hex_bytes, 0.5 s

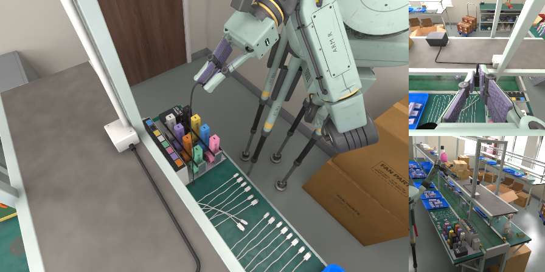R 10 286 336, -66 57 -48, -59 0 81, 10. Base. Camera 928, 0 82 57, 100 0 0

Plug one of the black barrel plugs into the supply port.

800800800800800800FFF800800800
